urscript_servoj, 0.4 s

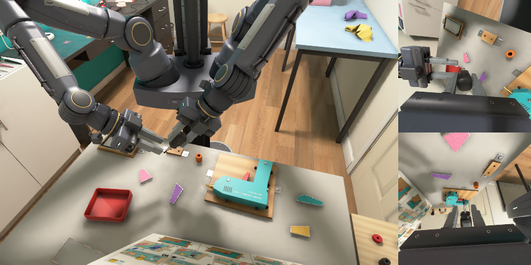R joints 46 45 41 113 1 36 -104, 411 -118 148, 0 76 -65, -100 1 1, 30. L joints -5 44 18 112 19 19 -1, 410 -62 165, 3 -64 -77, 1 77 -64, 31. Torso joints 557. Base. Camera 850 -16 616, -72 2 -70, 6 100 -2
servoj([0.8055, 0.7894, 0.7113, 1.9744, 0.0252, 0.6351, -1.8081]) # right
rq_move(184) # right
servoj([-0.0855, 0.7650, 0.3062, 1.9610, 0.3329, 0.3280, -0.0159]) # left
rq_move(183) # left
set_torso([0.557])
set_base([0.000, 0.000, 0.0000])

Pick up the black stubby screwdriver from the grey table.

servoj([0.4427, 0.5390, 0.4183, 2.0637, -0.1391, 0.5919, -1.3710]) # right
rq_move(92) # right
servoj([-0.2708, 0.6799, 0.0758, 1.8925, 0.1263, 0.5110, 0.0234]) # left
rq_move(255) # left
set_base([0.000, 0.000, -0.0001])
